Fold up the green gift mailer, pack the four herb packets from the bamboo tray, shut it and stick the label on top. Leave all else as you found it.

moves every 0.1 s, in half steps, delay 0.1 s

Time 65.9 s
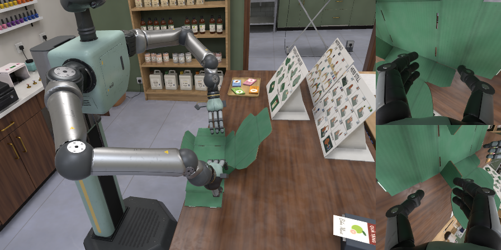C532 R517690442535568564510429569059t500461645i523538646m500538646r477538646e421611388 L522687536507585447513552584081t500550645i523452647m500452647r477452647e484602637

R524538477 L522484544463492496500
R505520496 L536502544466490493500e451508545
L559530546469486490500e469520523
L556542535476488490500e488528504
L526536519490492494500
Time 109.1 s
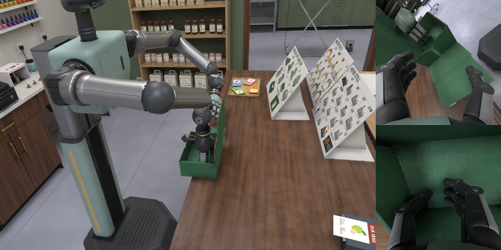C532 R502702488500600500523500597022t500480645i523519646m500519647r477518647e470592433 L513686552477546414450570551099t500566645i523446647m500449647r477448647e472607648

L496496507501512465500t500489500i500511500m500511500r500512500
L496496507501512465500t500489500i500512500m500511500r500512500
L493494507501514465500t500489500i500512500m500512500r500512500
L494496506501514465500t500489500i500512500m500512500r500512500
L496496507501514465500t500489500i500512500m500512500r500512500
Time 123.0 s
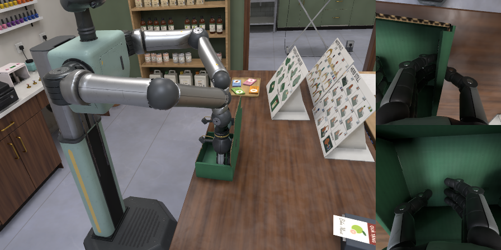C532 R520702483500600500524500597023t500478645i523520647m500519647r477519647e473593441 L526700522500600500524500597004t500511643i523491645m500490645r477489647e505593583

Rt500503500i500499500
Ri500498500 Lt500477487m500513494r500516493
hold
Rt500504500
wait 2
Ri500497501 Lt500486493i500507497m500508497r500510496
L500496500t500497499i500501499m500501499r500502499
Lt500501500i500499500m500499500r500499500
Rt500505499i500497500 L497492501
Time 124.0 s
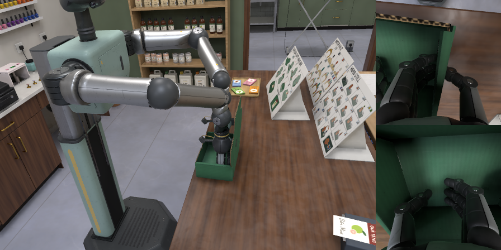C532 R520702483499600500524500597024t500478645i523520647m500519647r477519647e473593441 L526700522500600500524500597006t500512644i523490646m500489646r477488647e505593583

L488478500500502500500t500501500i500499500m500499500r500499500
Ri500496500 L482458498500504500500
Rt500505499 L487428499500504500500t500503500i500496500m500496500r500496500
L496410502t500506499i500494500m500495500r500494499
L503424514488498500500t500507500i500494501m500495501r500495500
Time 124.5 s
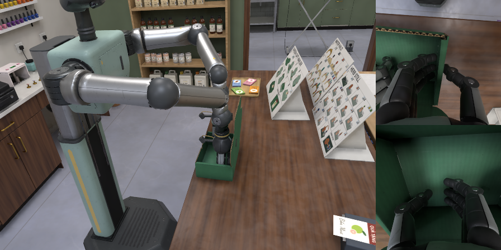C532 R521702483499600500524500597023t500479645i523519647m500519646r477519646e473593441 L524688522500600500526500596012t500516644i523487646m500486646r477485647e505585587

Rt500505499 L505454529476498501500t500505501m500496501e486484595
L510474541467498500500t500502501e476500617
Rt500505500 L512486545462496500500i500498500r500499500
L510490544462496500500i500499500
L510490544462496500500
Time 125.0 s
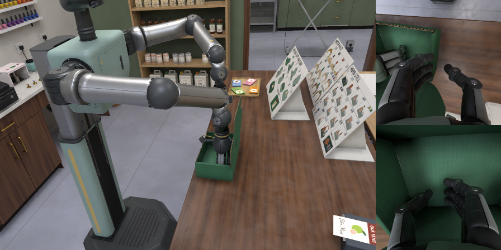C532 R521702483499600500525500597022t500479645i523519647m500519646r477519646e473593441 L526677531501596474524525594022t500521645i523482647m500482647r477481647e497586618

L511488542461496499500
L512490541461496499500
L513492536462496500500
L519496530462496500500
L532500520462492500500
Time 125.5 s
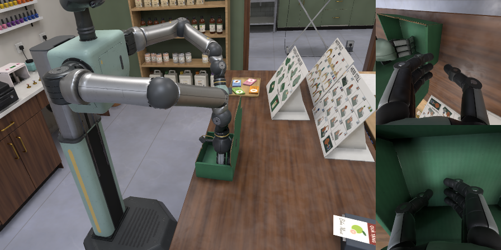C532 R521702483499600499525501597022t500480645i523519647m500519647r477519647e473593441 L530674541503581441521557580022t500521645i523481647m500482647r477481647e481594641

L543504510462490500500
Rt500504499 L546504505462490500500
L546506505464490501500
L546506505464490501500
L548506502462490500500
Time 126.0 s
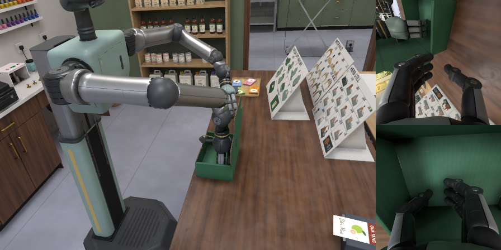C532 R521702483499600500525501597021t500480645i523519647m500519646r477519647e473593441 L542675544508556418514581557022t500521645i523481647m500481647r477481647e477603645

L553508491461490502500
Rt500503499 L558508479464488506500
L561508474464488506500
L554506470466490505500
L521504452480492502500e516542463
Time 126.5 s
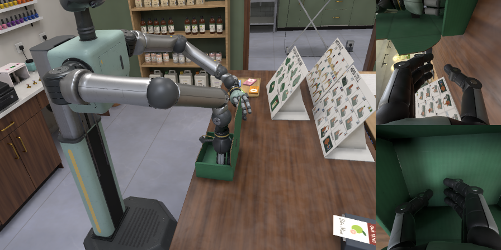C532 R521703483499600500524500597021t500480645i523519646m500519646r477519646e473593441 L557676540515525404506596526022t500521645i523481647m500481647r477481647e481619635

L487502438493496500500
L462498462
Rt500502500 L451500495
L445502513
L444502510
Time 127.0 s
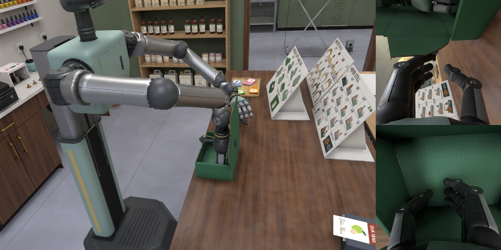C532 R521703483500600500524500597021t500480644i523519646m500518646r477519646e473593441 L551677532518519404505598521022t500521645i523481647m500481647r477481647e478620638

Rm500502501 L441504501
Rr500501501 L440506486i500499500
L448502474
Rt500502501i500498501 L460494466
L478478460e508494495
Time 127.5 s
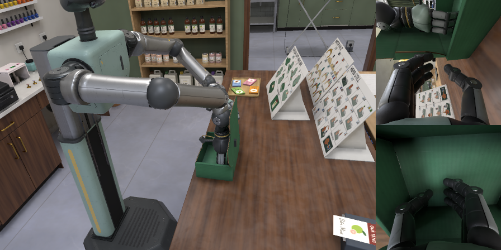C532 R521703483500600500524500597021t500480645i523518646m500518646r477518646e473593441 L536677530518519404505598521021t500521645i523482646m500482647r477481647e473620643

Rr500502501 L485470456e514488492
Rm500502501 L476472452508504498500m500496501e513484494
Rt500501500i500499500 L461484450517508496500m500494502
L463496446515510498500m500493502
Rr500502500 L477506446509510501500m500494502
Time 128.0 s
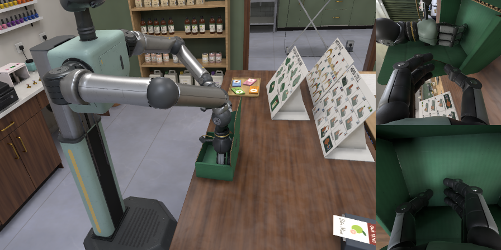C532 R521702483500600500524500597021t500480645i523519647m500519647r477519647e473593441 L529672518515526405508596528021t500521645i523481646m500482646r477482646e477616641

L511506448505510503500m500499500
Rt500501500 L538504453502512504500m500501500r500498501
Rt500500501 L532502471r500498501
Rt500500501 L512500489502502501500
Rt500499500 Lr500498501
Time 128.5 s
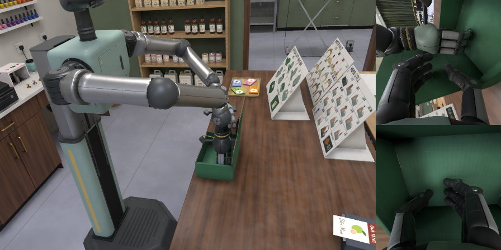C532 R521702483500600500524500597021t500480645i523519647m500519647r477520647e473593441 L532673507506529405508595530023t500521645i523481646m500480647r477482646e484618632

L494498501r500498501
Rr500499500 L472498506
L448494515503500499500
Ri500500501m500503501 L439488526512498496500e477470540
L442484532524498491500
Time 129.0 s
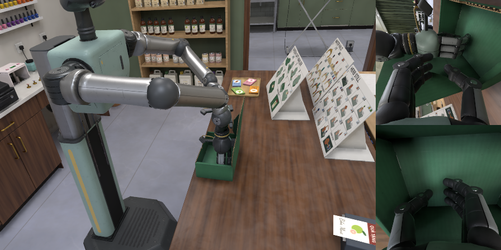C532 R521703483500600500524500597021t500479644i523518646m500518646r477519646e473593441 L525673510507532405508594532023t500521645i523481646m500480647r477481647e480615638

Rt500500501i500501501 L447482536530498490500
Rm500504501 L451484533529496492500r500501499
L468488520519498496500
Ri500501501 L489496507
Ri500501501
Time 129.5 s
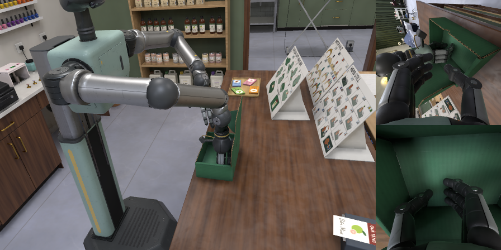C532 R521703483500600500524500597022t500480645i523518646m500519646r477519647e473593441 L513669519512550414514585551023t500521645i523481646m500480647r477481646e475607646

L501500498500500500500
Ri500502501
R495514497t500499501 L500500496503502499500
R492476497 L500504488513506501500
R487434494 L501506484527510502500
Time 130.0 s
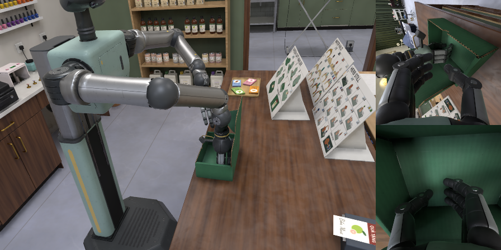C532 R520701483499600500524500597024t500479645i523520647m500521647r477519647e472592440 L514670518510554416514582555023t500521645i523481646m500480647r477481646e477606644

R477410476509502496500i500501500m500499500 L497504482532512501500
R461414457518504494500i500499500 L496504481535512501500
R455428444521506492500t500501499m500498499e436464387 L497504479535512501500
R458442439525506490500 L498506480535512501500
R468466438527506486500m500499500 L499510483534510502500
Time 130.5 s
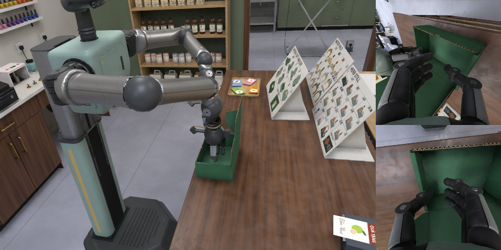C532 R512680472507599515528484595023t500479645i523519647m500520646r477519647e458581414 L513672514501577436521562575023t500521645i523481646m500480647r477481646e490600630

R475484435529504483500 L502512482535510501500e552466412
R477494434530504479500 L504518482537508502500e551464402
R477496434530506479500 L505522480537506502500
R477494434530504479500e387532432 L504524482537504502500
R481490436530504479500e391524444 L505522480535504501500
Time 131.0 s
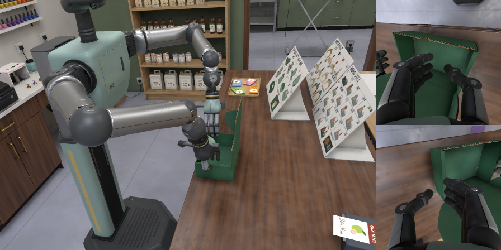C532 R506677455526588540526454585022t500480645i523519647m500519647r477519647e427588389 L515678509496594465526535590023t500521645i523481646m500480647r477481646e502592605

R489498446530506481500e410532463 L512530481535504501500
R504502455530508481500e432532477 L520536479536502499500
R520502463530508481500e459528486 L537546478535502493500
R531502470530508481500 L549556478531500491500
R535504474532508482500 L532566490520500494500
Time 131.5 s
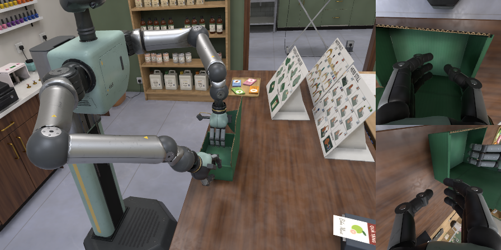C532 R509677443544567560521428566022t500480645i523519647m500519647r477519647e410596383 L523690504498600497528503596023t500521645i523481646m500480647r477481646e504591572

R534504476532510482500 L510568499
R534502479530510481500 L500548504
R539502479530510481500 L497526505
R547504482532510482500 L498516503
R555508487533510485500 L499514502
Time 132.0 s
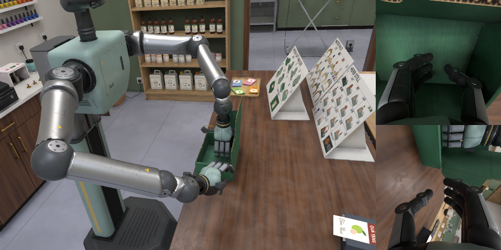C532 R521678437558539571512409540022t500480645i523519647m500519647r477519647e411606384 L525701503500600500528500596022t500521645i523481646m500481647r477481646e504598567

R562508491535510486500 L499512502
R562506499532510487500
R543504529519508493500
R520500559e522516514
R488498554e498498499 Li500500501r500499501
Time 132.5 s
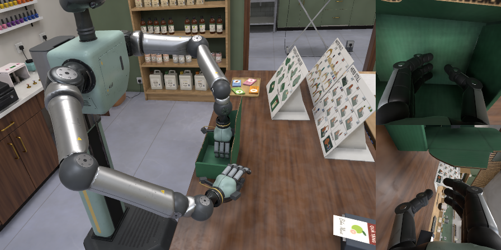C532 R533679441565519573506402520022t500480645i523519647m500519647r477519647e420619391 L525701503500600500528500596022t500521645i523481646m500481646r477482646e503598567

R459498531e477494488
R446504516e465492485 Lt500499501
R447502517i500500499e466492486
R450504530e473496490
R455506542e480500495
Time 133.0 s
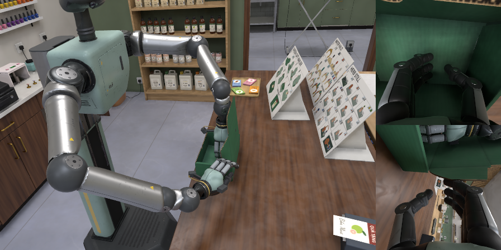C532 R521680448566519573506402520022t500480645i523519647m500519647r477519647e412617387 L525701503500600500528500596022t500521645i523481647m500481647r477482647e503598567

R467500550e489500498
R481492549 Lt500499500
R498478548
R508468547498498499500
R502472553492496502500i500503501 Lr500498500
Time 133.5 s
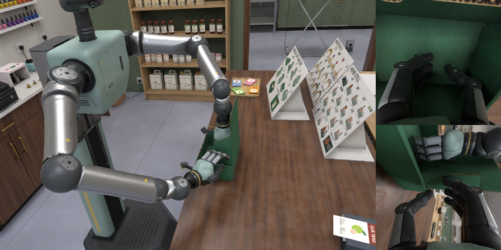C532 R517677459566519573506402520022t500480645i523517645m500519647r477519647e410617386 L525701503500600500528500596022t500521645i523481647m500481647r477482647e503598566

R491486560484492507500
R494498562486492508500i500504502 Lt500498500m500499500r500498501
R507504561492490505500i500501501
R535506543497488505500r500503501e556506520
R557502522500488504500e567500525 Li500499500r500500501
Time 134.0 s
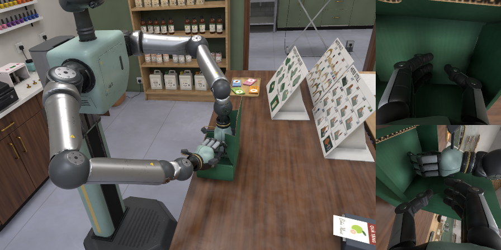C532 R519676475558529576509405529022t500480645i523520647m500519647r477517646e419615389 L525701503500600500528500596023t500521645i523481647m500481647r477481647e503598566

R542500508r500504502e543500518
hold
R500498500 Lr500500501
R496498502 Lr500501500
R473496509r500502500 Lr500501500
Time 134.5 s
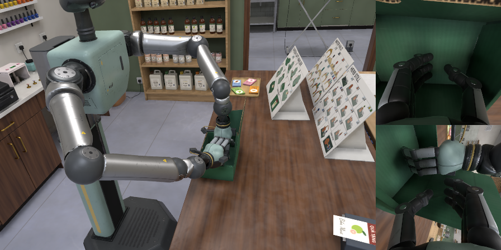C532 R524676476556529578509405529022t500480645i523520647m500519647r477520647e424615391 L525701503501600500528500596023t500521645i523481647m500481647r477481647e503598567

R448494515497500501500 Lr500500499
R435490509486502503500r500501500 Lm500501500r500501500
R433484501475502506500
R434482497470504507500
R439484495470504507500r500499500
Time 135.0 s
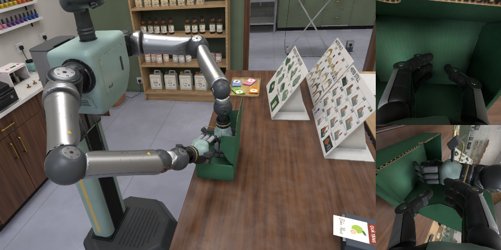C532 R508673477556542571513411543022t500480645i523520647m500519647r477521647e412608385 L525701503500600500528500596023t500521645i523481646m500481647r477481647e503598566

R462490497481502504500
R486496500
R499500502499498502500
Rr500499500
hold
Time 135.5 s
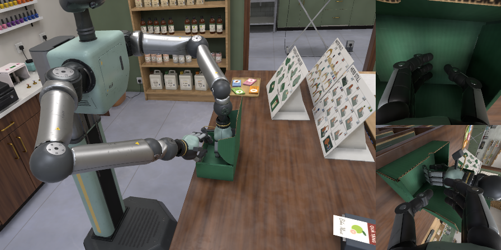C532 R503672476555550567515415551022t500480645i523520647m500519647r477520647e409605383 L525701503500600500528500596023t500521645i523481646m500481647r477481647e503598566

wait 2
R502498504 Lm500502500r500499500
R503498507
hold
Li500500501
hold
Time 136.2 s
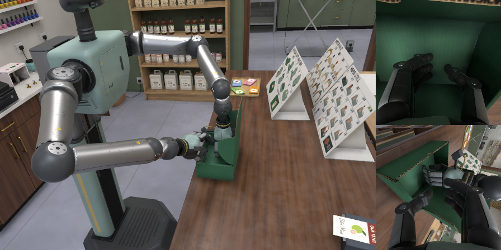C532 R503672477555550567515415551022t500480645i523520647m500519647r477519647e410606384 L525701503500600500528500596022t500521645i523481647m500481647r477481646e503598566

hold
R475496484490494508500t500497501i500502500m500502500r500502500 L490468505t500501499i500497500m500498500r500498500
R451494465478488517500t500494501i500505500m500506500r500506500 L479426508t500505499i500493500m500493500r500494500e507452523
R441490459473486521500t500490501i500509500m500509500r500509500e486476496 L460408515496500500500t500510500i500491500m500490500r500491500e506428536
R437488458475486522500t500489500i500511500m500511500r500511500e484458495 L443418528494498501500t500512500i500489500m500488500r500489500e502434553
R437490458475486522500t500488500i500512500m500512500r500512500e489460495 L439432545493498503500t500513501i500489500m500488500r500489500
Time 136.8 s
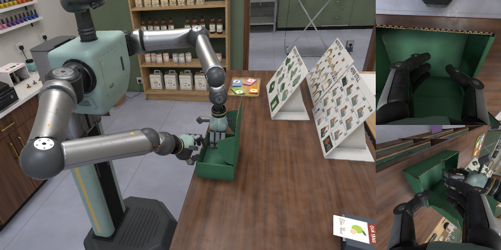C532 R491671468541567562520427566037t500472645i523527647m500527647r477527647e404598381 L517685506500600498528502596037t500527645i523473647m500473647r477473647e505585575

R442490457475486522500t500487500i500512500m500512500r500512500e493468496 L448442557491498504500t500513500i500488499m500488500r500488500
R444496458474486524500t500489500i500510500m500510500r500510500 L463458578487500506500t500511500i500490500m500490500r500490500
R444492458472486523500 L474468595484500507500
R442490461475486522500r500503499 L474474602481498507500i500497500
R443492462476486520500 L471476604477498507500
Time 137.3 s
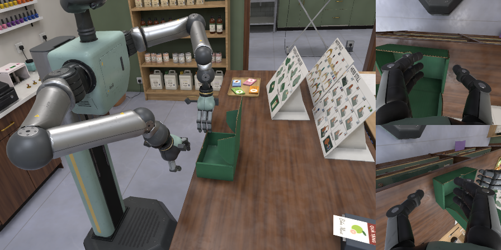C532 R475669456519586548523449583063t500459645i523540647m500540647r477540647e401591381 L507673527496599485526515595063t500541645i523460647m500460647r477460647e500582608

R464496475484490514500 L467478602474498507500
R485498493493496507500r500501500 L464480600470498510500
L465482598470498510500
L465484594471498508500
L477490559482498506500
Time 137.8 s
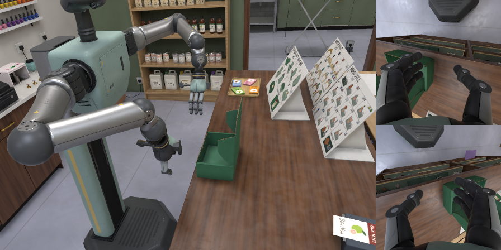C532 R471668453511590542522456587064t500458645i523540647m500540647r477540647e403590381 L498668554490591459523542588064t500542645i523460647m500460647r477460647e473589649

hold
hold
L500500496
hold
hold
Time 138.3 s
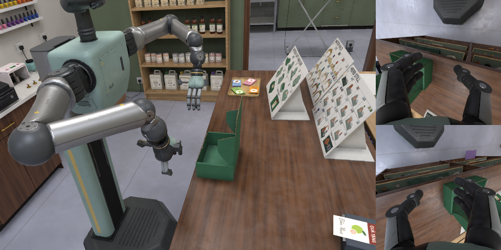C532 R471669453511590542522456587064t500458645i523540647m500540647r477540647e403590381 L497668556489590457522544587064t500542645i523460647m500460647r477460647e470589651

R494496501 L497498505
R493498500
L499498502
R497500501
hold
hold
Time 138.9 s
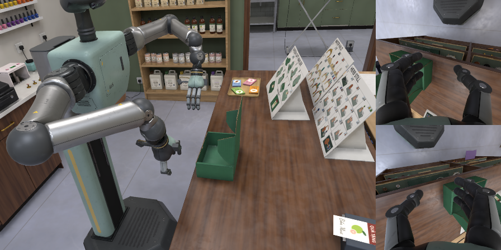C532 R470669453511590542522456587064t500458645i523540647m500540647r477540647e402590381 L497667556489590457522544587064t500542645i523460647m500460647r477460647e470589652

B500503500
B500512504
B499526509
B498539513
B497549516
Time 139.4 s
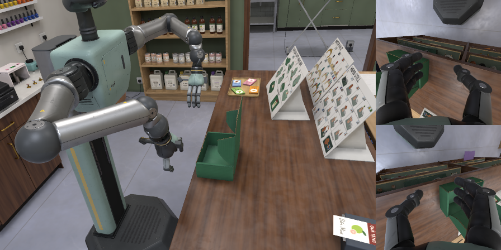C532 R474669464510590543520456587064t500458645i523540647m500540647r477540647e408590392 L498667568490590458520544588064t500542645i523460647m500460647r477460647e469589664

B497556519
B497558519
B497554518
B497547516
B498535513
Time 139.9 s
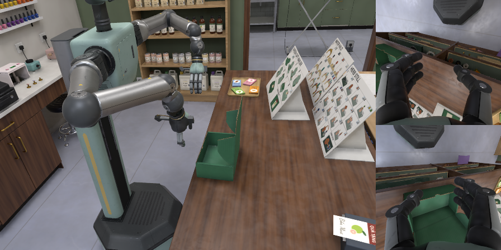C532 R483668501507590543514457589064t500458645i523540647m500540647r477540647e422590422 L501668607493590456514544589064t500542645i523460647m500460647r477460647e464589698

B499522508
B500509503
B501507502
B503514505
B505525508
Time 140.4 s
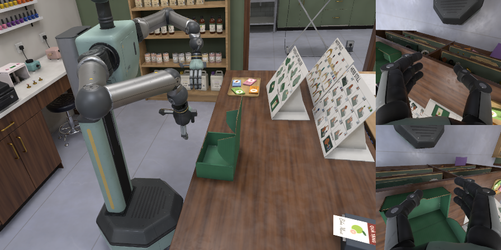C532 R486669509506590544512456589064t500458645i523540647m500540647r477540647e427590431 L501667615494590457512543589064t500542645i523460647m500460647r477460647e463589708

B506536511
B507545514
B508551516
B508557517
B509561519
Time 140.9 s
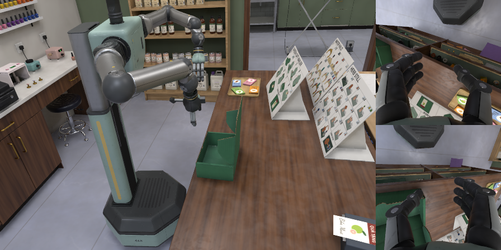C532 R496669540504590544507456590064t500458645i523540647m500540647r477540647e442590458 L506667647496590456507544590064t500542645i523460647m500460647r477460647e463589736

B510563520
B510565521
B510567521
B510566521
B509562520
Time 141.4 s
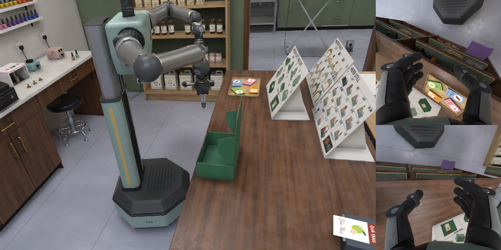C532 R508669583500590544500456590064t500458645i523540647m500540647r477540647e460590497 L509667690500590456500544590064t500542645i523460647m500460647r477460647e459589776

B508558518
B508551516
B507543514
B506535511
B504526508
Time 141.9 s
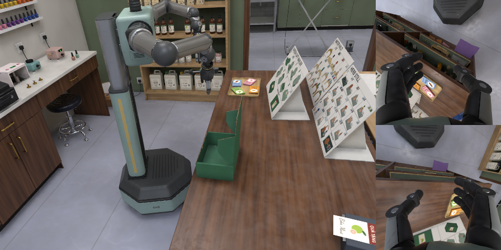C532 R515668616498590543495457590064t500458645i523540647m500540647r477540647e471590527 L509668723502590456495544589064t500542645i523460647m500460647r477460647e455589805

B503517506
B501507503
hold
hold
hold
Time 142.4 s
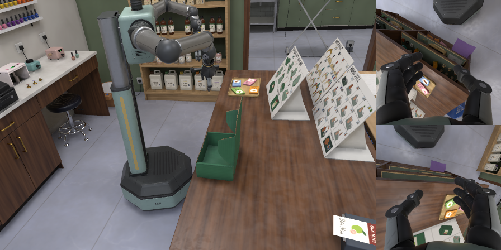C532 R515669621497590544494456590064t500458645i523540647m500540647r477540647e473590532 L509667728503590456494544590064t500542645i523460647m500460647r477460647e454589810

hold
hold
R510498514496514502500
R524500522491530506500
R528500527489536507500
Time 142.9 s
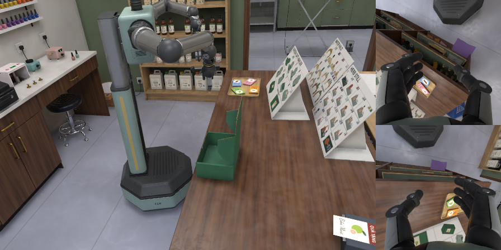C532 R518669623499591541505459591064t500458645i523540647m500540647r477540647e478589534 L509667728503590456494544590064t500542645i523460647m500460647r477460647e453589810

R530498528489534507500
R528498527491534506500
R527498529491534506500
R527498529490536505500
R528498527489536507500
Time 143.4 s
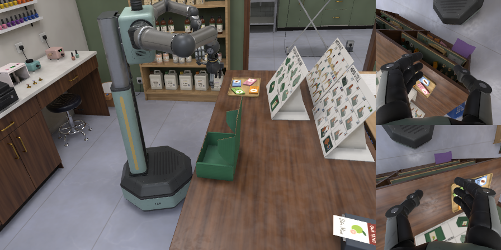C532 R527669631505595531538470588064t500458645i523540647m500540647r477540647e492587544 L509667728503590456494544590064t500542645i523460647m500460647r477460647e453589810

R528500527489534507500e553486552
R530500528490534505500e549484554
R528500527491534506500e543486552
R526498526490534508500e542480557
R528498527489536507500e543468564
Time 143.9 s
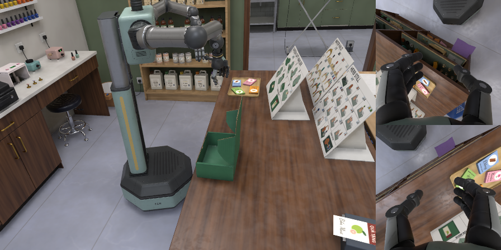C532 R535669638506598519566482573064t500458645i523540647m500540647r477540647e504583559 L509667728503590456494544590064t500542645i523460647m500460647r477460647e453590810

R528500527489536507500e539464569
R528500527490534505500e533468568
R530498528490534505500e530474568
R528500527491534506500e527474571
R529500525491534506500e524478571
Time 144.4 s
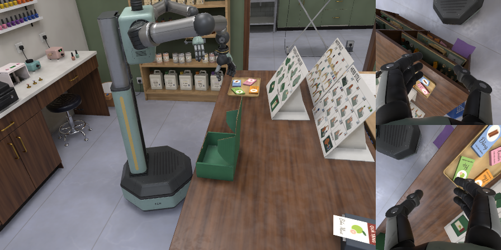C532 R544670645503600507587494548064t500458645i523540647m500540647r477540647e513574577 L509667728503590456494544590064t500542645i523460647m500460647r477460647e453589810

R529500525489534507500
R531508526491532506500e522498575
R538536533495520504500
R545566537
R547582541
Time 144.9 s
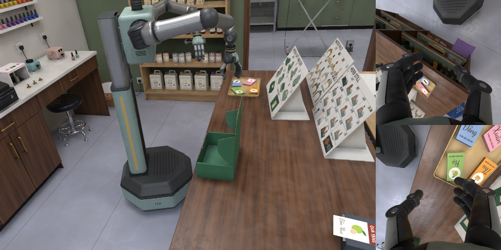C532 R555678654499600499596501528064t500458645i523540647m500540647r477540647e519577597 L509667728503590456494544590064t500542645i523460647m500460647r477460647e453589810

R545576537
R526546523
hold
hold
hold
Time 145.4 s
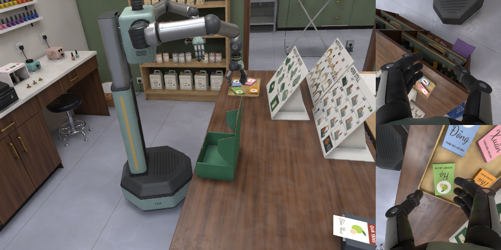C532 R561689660499600499596501528064t500458645i523540647m500540647r477540647e521585606 L509667728503590456494544589064t500542645i523460647m500460647r477460647e453589810

hold
hold
R499500497
R501500494
hold
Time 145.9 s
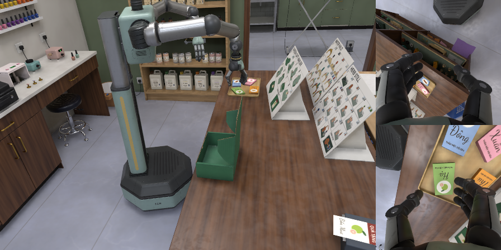C532 R561689659500600500596501528064t500458645i523540647m500540647r477540647e521585606 L509667728503590456494544589064t500542645i523460647m500460647r477460647e453589810

hold
hold
R511524509501504498500t500501500i500498500m500499500r500498500
R521550515501506498500t500503499m500498499
R516554512t500501500i500499500m500499500r500499500e502536539
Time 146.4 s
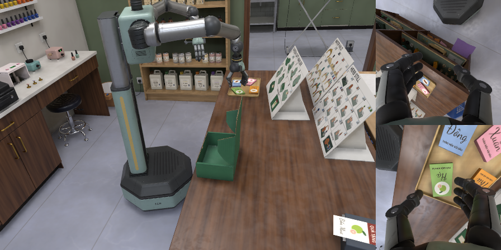C532 R564695661500600500597500526063t500459645i523539647m500539647r477539647e522590609 L509667728503590456494544590064t500542645i523460647m500460647r477460647e453589810

R505540503r500499500
R498528499
R498518496
R498510496
hold
